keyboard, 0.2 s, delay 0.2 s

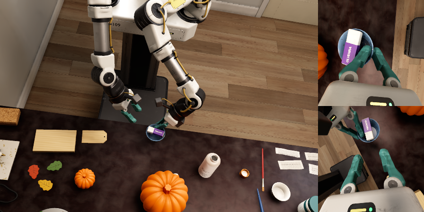R 47 949 583, 57 79 -20, -33 0 -94, 34. L 145 1032 586, -54 82 -16, 26 34 90, 2. Camera 1126, 12 83 55, 99 -14 0

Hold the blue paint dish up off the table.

R> d3 f2 s1 L> a4 r1 w2 e1 x2
